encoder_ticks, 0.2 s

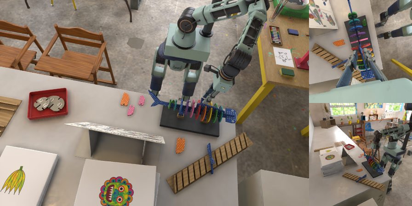R joints -76 51 -85 99 43 78 74, 471 137 238, 0 -17 -99, -100 1 0, 24. Torso joints 425. Base. Camera 1120 -94 1100, -55 -1 -83, -15 98 9
1182,2633,1080,3178,2535,2930,2894,24,425,0,0,2048

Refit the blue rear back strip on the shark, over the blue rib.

1191,2608,1067,3126,2504,2973,2895,24,425,0,0,2048
